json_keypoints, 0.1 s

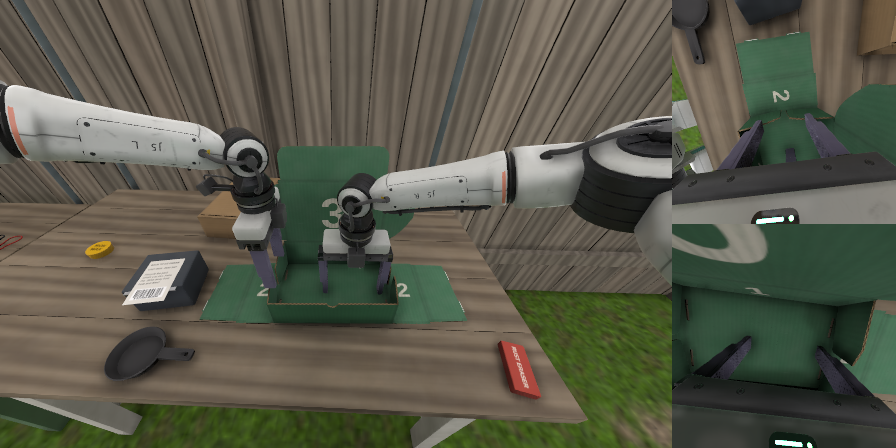R 483 -33 15, 1 0 -100, -1 -100 0, 119. L 481 144 90, 2 0 -100, 100 1 2, 78. Base. Camera 150 1 472, 78 1 -62, 2 -100 0
{"right": {"points": [482.3, -33.1, 134.7, 483.7, 36.4, 14.6, 482.5, -103.0, 14.8]}, "left": {"points": [478.3, 144.2, 210.1, 529.3, 144.3, 91.0, 431.8, 143.2, 89.3]}, "base": [0.0, 0.0, 0.000]}

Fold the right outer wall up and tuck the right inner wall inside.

{"right": {"points": [483.0, -30.4, 112.7, 482.6, 35.3, -9.7, 483.9, -104.6, -4.7]}, "left": {"points": [483.1, 145.2, 195.1, 532.3, 145.3, 74.9, 433.2, 144.2, 75.3]}, "base": [-0.1, 0.0, 0.000]}
